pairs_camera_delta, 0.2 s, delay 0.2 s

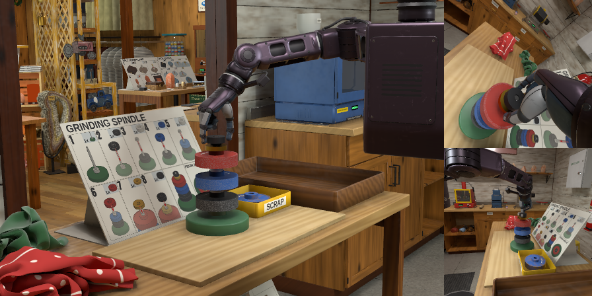R -13 -24 1543, 2 98 17, -83 11 -54, 37, tips 13 6 105, 12 73 105, 5 37 62, -8 33 56, -18 32 50. Base. Camera 1325, -2 -99 -17

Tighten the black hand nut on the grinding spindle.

position x=-1 y=+1 z=-1 rotation rx=-0.7 ry=-35.8 rz=-5.8 grip=-6 thumb thumb_x=+0 thumb_y=+4 thumb_z=+0 index index_x=+1 index_y=-5 index_z=+0 middle middle_x=+0 middle_y=+0 middle_z=+0 ring ring_x=+0 ring_y=+0 ring_z=+0 little little_x=+0 little_y=+0 little_z=-1 | base forward=+0 left=+0 turn_left=+0.0
